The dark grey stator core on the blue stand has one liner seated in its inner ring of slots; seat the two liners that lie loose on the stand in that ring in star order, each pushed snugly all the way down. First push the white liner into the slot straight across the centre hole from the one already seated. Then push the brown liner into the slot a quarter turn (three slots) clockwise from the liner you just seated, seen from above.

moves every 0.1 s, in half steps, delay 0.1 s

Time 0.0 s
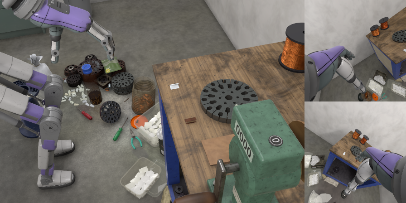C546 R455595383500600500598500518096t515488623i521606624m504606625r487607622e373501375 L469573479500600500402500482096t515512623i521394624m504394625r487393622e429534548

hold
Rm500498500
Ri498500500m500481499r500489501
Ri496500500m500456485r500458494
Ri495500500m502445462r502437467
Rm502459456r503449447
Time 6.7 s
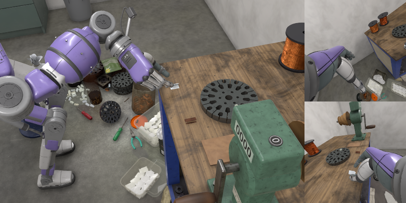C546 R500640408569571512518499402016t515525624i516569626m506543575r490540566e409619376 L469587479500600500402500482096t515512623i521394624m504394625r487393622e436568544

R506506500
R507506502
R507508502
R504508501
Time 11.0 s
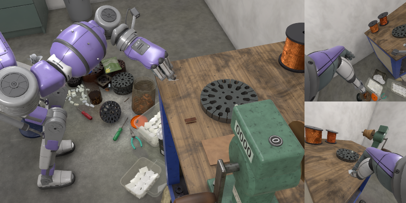C546 R502638409546589494558464427000t515535625i517551625m506544571r490540563e415612374 L469587479500600500402500482096t515512623i521394624m504394625r487393622e436568544

R504496505471476515500
R504496507471478517500
R504496507471478517500
R502498508471478515500
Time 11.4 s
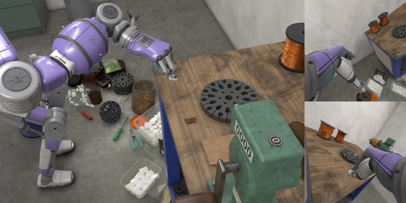C546 R503637410537591481573458446000t515535625i517551625m506544571r490540563e418608373 L469587479500600500402500482096t515512623i521394624m504394625r487393622e436568544

R502500506471476515500
R504500507471476515500
R504500507471478515500
R502502508471478515500
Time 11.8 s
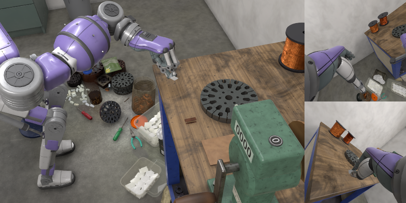C546 R503637411531589466586458471000t515535625i517551625m506544571r490540563e421606374 L469587479500600500402500482096t515512623i521394624m504394625r487393622e436568544

R502502506471478517500
R502504506471478517500
R502504506471476515500
R502506506471476515500e509488502
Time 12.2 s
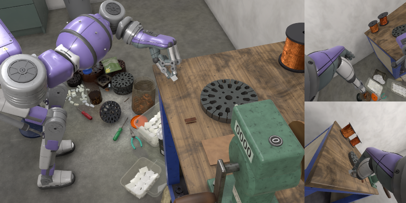C546 R503637412528584454593464492000t515535625i517551625m506544571r490540563e422605374 L469587479500600500402500482096t515512623i521394624m504394625r487393622e436568544

R502506506471478515500
R502508506471478515500
R500508506473478514500
R501508504477482513500
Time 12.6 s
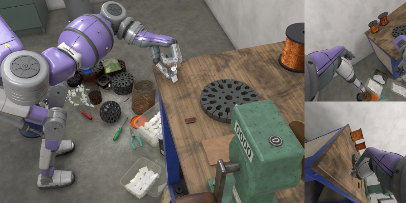C546 R504638412529575440596476516000t515535625i517551625m506544571r490540563e424603374 L469587479500600500402500482096t515512623i521394624m504394625r487393622e436568544

R501508504481486512500
R501508504488490508500
R499510502
R500512500498498501500
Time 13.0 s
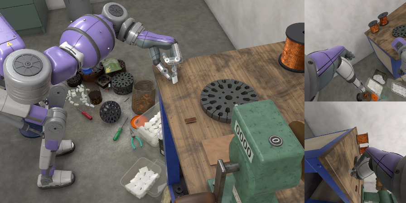C546 R504640413529570435595484526000t515535625i517551625m506544571r490540563e425603375 L469587479500600500402500482096t515512623i521394624m504394625r487393622e436568544

R500510500
R500504500
hold
hold
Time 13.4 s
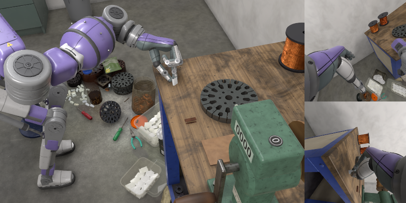C546 R504641413530570435595484526000t515535625i517551625m506544571r490540563e425603375 L469587479500600500402500482096t515512623i521394624m504394625r487393622e436568544

Rt501503499
Rt500501500i500500501
Rt500499500i500501500
Rt500498500i500502500
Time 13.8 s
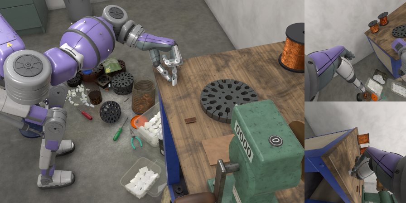C546 R504641413530570435595484526000t515536625i517551625m506544571r490540563e424603375 L469587479500600500402500482096t515512623i521394624m504394625r487393622e436568544

Rt500497500i500502501
Rt500497500i499503501
Rt500494500i499509501m500500501r500500501
Rt500490500i498513500m500500502r500500502
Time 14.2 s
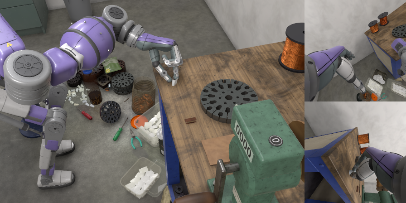C546 R504641413530570435595484526002t515532625i516554626m506544571r490540563e424603375 L469587479500600500402500482096t515512623i521394624m504394625r487393622e436568544

Rt500489500i499514499
Rt500493500m500500502r500500502
Rt500499500
hold
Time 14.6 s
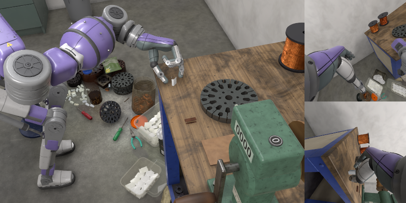C546 R504641413530570435595484526018t515523625i515569625m506544574r490540566e424603375 L469587479500600500402500482096t515512623i521394624m504394625r487393622e436568544

Rt501502500
hold
Rt500501500
hold
R500498500502502499500
R502490499510510499500
R501484498517518501500
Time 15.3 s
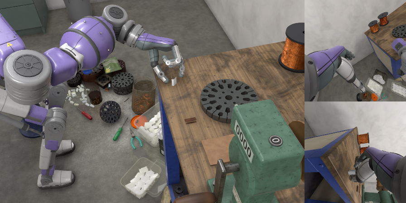C546 R504640413528572436596483523017t515524625i515569625m506544574r490540566e425603375 L469587479500600500402500482096t515512623i521394624m504394625r487393622e436568544

R503484495523522502500
R503488497527524500500e510494505
R503492497527526500500
R503492495525526501500
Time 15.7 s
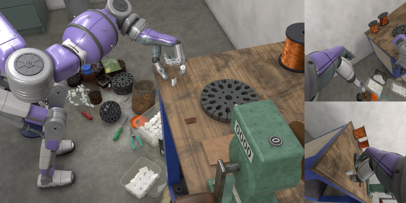C546 R504638412517583446598481503017t515524625i515569625m506544574r490540566e427603377 L469587479500600500402500482096t515512623i521394624m504394625r487393622e436568544

R503492495527526500500
R502494493527526500500
R503496495527526500500
R503498495527526500500
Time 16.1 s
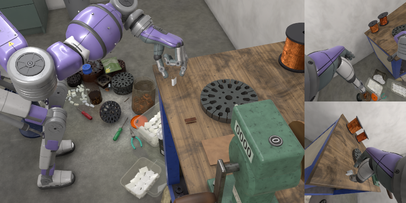C546 R504637412509591459597483483017t515524625i515569625m506544574r490540566e427603377 L469587479500600500402500482096t515512623i521394624m504394625r487393622e436568544

R503500495525526499500
R502500493525526499500
R502502493527526500500
R502504493527526500500
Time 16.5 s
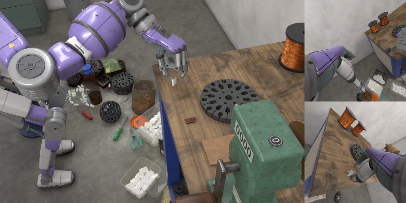C546 R504638411502598479591489460017t515524625i515569625m506544574r490540566e427605379 L469587479500600500402500482096t515512623i521394624m504394625r487393622e436568544

R502504493527524500500
R500506494525522499500
R499506496519520501500
R499506498513514500500e500498500
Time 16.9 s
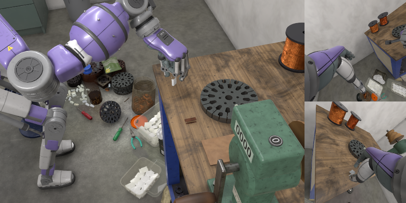C546 R504639411500600496583498444017t515524625i515569625m506544574r490540566e426606379 L469587479500600500402500482096t515512623i521394624m504394625r487393622e436568544

R501508498508508500500
R501508498
R500506500
R500502500500500500500
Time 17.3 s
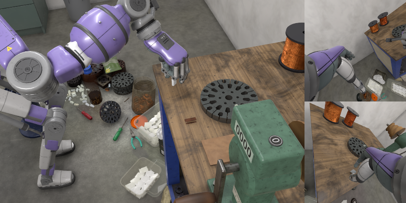C546 R505640411500600500581500441017t515524625i515569625m506544574r490540566e426606378 L469587479500600500402500482096t515512623i521394624m504394625r487393622e436568544

hold
R500500500
R500500500500496500500
R498500501500486500500
R498500501500478500500
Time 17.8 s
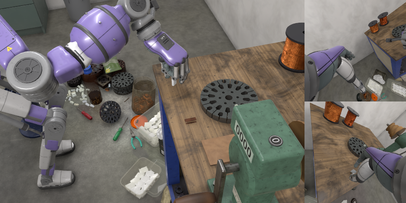C546 R505640411500600500582500443017t515524625i515569625m506544574r490540566e425606377 L469587479500600500402500482096t515512623i521394624m504394625r487393622e436568544

R498500501500472500500
R498498499500470500500
R498498499500470500500
R498500499500474500500
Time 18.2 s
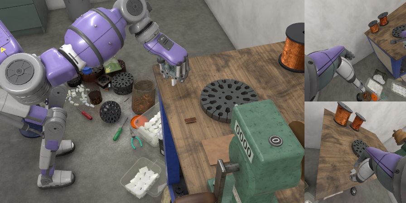C546 R504640411500600500591500458017t515524625i515569625m506544574r490540566e423604374 L469587479500600500402500482096t515512623i521394624m504394625r487393622e436568544

R498500501
hold
hold
R500500500501504502500t500502500i500499500
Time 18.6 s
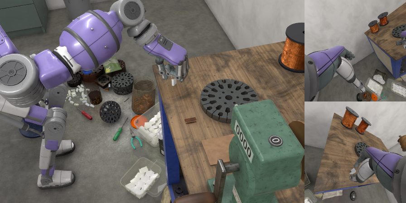C546 R504640411500600500595500469017t515524625i515569625m506544574r490540566e421603372 L469587479500600500402500482096t515512623i521394624m504394625r487393622e436568544

R500500500501508502500t500506500i500495500
R500500500
Rt500506500i500495500
Rt500505500i500495500
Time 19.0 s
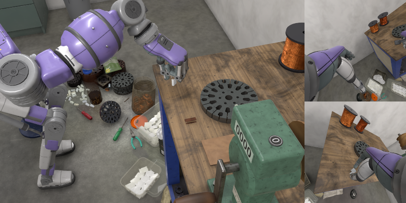C546 R504640411499600500594501465009t515530625i515565626m506544574r490540566e422603373 L469587479500600500402500482096t515512623i521394624m504394625r487393622e436568544

Rt500505500i500495500
Rt500505500i501494500
Rt500506500i501494500
Rt500506500i501494500
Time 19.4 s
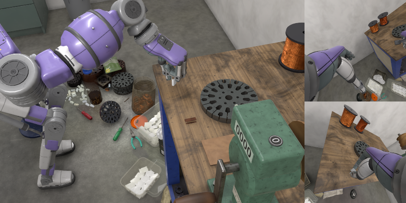C546 R504640411499600500594501465000t515536625i516558626m506544574r490540566e422603373 L469587479500600500402500482096t515512623i521394624m504394625r487393622e436568544

Rt500506500i501494500
Rt500502499i500498499
Rt500505498i500495498m500500499r500500499
R500502500m500500497r500500497
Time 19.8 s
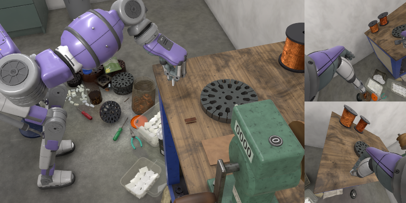C546 R504640411499600500594501465000t515539625i516555626m506544574r490540566e422603373 L469587479500600500402500482096t515512623i521394624m504394625r487393622e436568544

Rt500507498i501493498
Rm500500497r500500497
hold
R502496499m500500498r500501498
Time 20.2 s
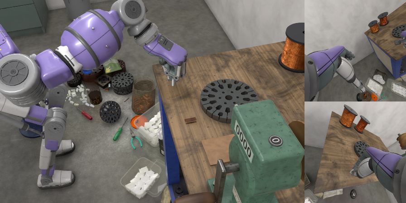C546 R504640411499600500594501465000t515539625i516555626m506544570r490540562e422603373 L469587479500600500402500482096t515512623i521394624m504394625r487393622e436568544

R512478497498492499500
R525462493495482497500
R538460489491474496500
R548470486488468495500
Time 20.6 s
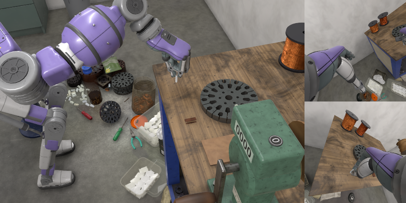C546 R507635410500600498596499473000t514539625i516555626m506544569r490541561e423602373 L469587479500600500402500482096t515512623i521394624m504394625r487393622e436568544

R556480486488466495500
R561486482490466495500
R563492482490466495500
R561496482488466495500
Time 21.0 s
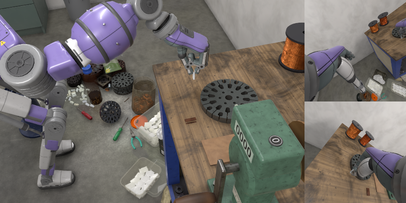C546 R521631405506599490600494500000t514539625i516555626m506544569r490541561e428599376 L469587479500600500402500482096t515512623i521394624m504394625r487393622e436568544

R556502484488468495500
R550506486490468495500
R538508487491472496500t502506498m500500499
R525510493493480496500
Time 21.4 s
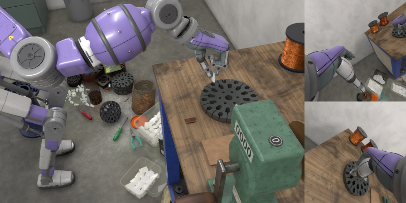C546 R531632402511598485598493521000t514539625i516555626m506544569r490541561e432598380 L469587479500600500402500482096t515512623i521394624m504394625r487393622e436568544

R517510495495488497500
R512512497498494499500
R508510498
R504510499
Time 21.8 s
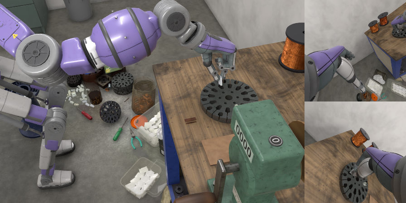C546 R534634401513598482595492529000t515539625i516555626m506544568r490541561e434598382 L469587479500600500402500482096t515512623i521394624m504394625r487393622e436568544

hold
hold
R500500500
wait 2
R502502499500498500500
R504506499499498502500
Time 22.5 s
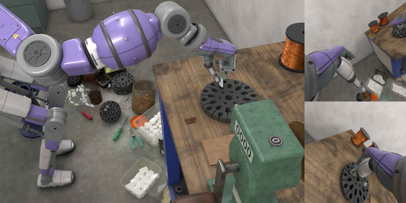C546 R534635401513598482595492529000t515539625i516555626m506544568r490541561e434598382 L469587479500600500402500482096t515512623i521394624m504394625r487393622e436568544

R502508501
R501508504502500501500
R502506499511500503500
R504508493521500508500
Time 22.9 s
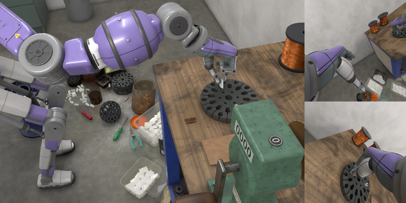C546 R535636402512598483595493529000t515539625i516555626m506544568r490541561e435599383 L469587479500600500402500482096t515512623i521394624m504394625r487393622e436568544

R505510490524500510500
R504510491524500510500
R502508493517500508500
hold
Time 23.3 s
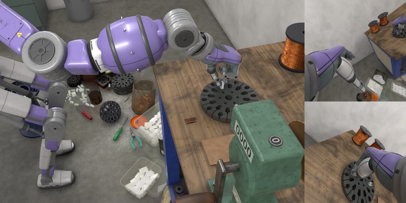C546 R535638400506600498596495529000t515539625i516555626m506544568r490541561e437598385 L469587479500600500402500482096t515512623i521394624m504394625r487393622e436568544

hold
hold
Rt501504499i500496499
Rt500501500i500499500
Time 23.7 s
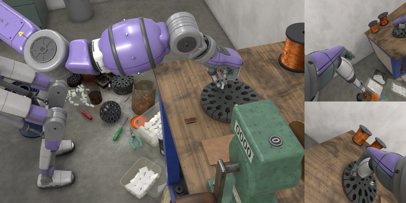C546 R536639400504600501596495528000t515539625i516555626m506544568r490541561e437598386 L469587479500600500402500482096t515512623i521394624m504394625r487393622e436568544

Rt500499500i500501500
Rt500499500i500501500
Rt500498500i500502500
Rt500497500i499503500
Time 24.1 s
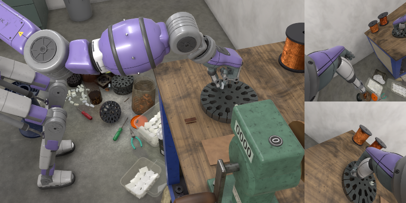C546 R536639400504600501596495528000t515537625i516556626m506544568r490541561e437598386 L469587479500600500402500482096t515512623i521394624m504394625r487393622e436568544

Rt500493499i499507499m500500502r500500501
Rt501489499i499508499m500499503r500499503
Rt500492500m500499503r500499504
Rt500496500m500500502r500499504
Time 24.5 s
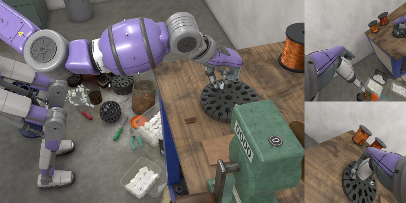C546 R536639400504600501596495528011t515528624i515564625m506543571r490540563e437598386 L469587479500600500402500482096t515512623i521394624m504394625r487393622e436568544

Rt500500501m500500502
Rt500501500m500500502
Rm500500502
hold
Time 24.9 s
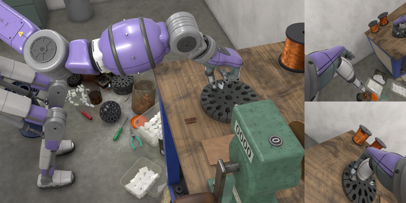C546 R536639400504600501596495528011t515528624i515566625m506543573r490540566e437598386 L469587479500600500402500482096t515512623i521394624m504394625r487393622e436568544

R500498500
R500488500
R498478499499500502500
R489476497496500509500
R482482495494500516500
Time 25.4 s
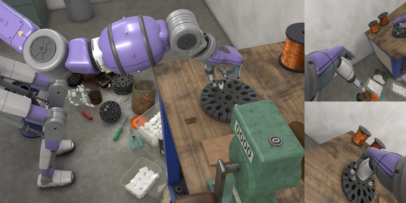C546 R535636400503600501596497528011t515528624i515566625m506543574r490540566e438596386 L469587479500600500402500482096t515512623i521394624m504394625r487393622e436568544

R482492495495500518500
R486502496496500514500
R493510498498500507500
R499514498
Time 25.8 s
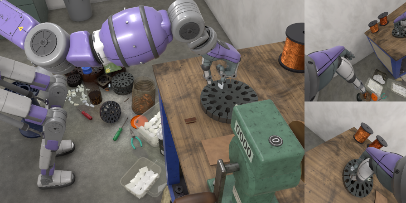C546 R531634399493600497596507528011t515528624i515566625m506543574r490540566e439594386 L469587479500600500402500482096t515512623i521394624m504394625r487393622e436568544

R500516500
R501514502
R501514502
R500512500
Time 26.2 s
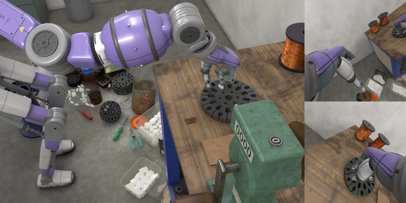C546 R531638399492600497596508528011t515528624i515566625m506543574r490540566e439595387 L469587479500600500402500482096t515512623i521394624m504394625r487393622e436568544

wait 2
Ri500502501
R500506500
R500508500i499503501
hold
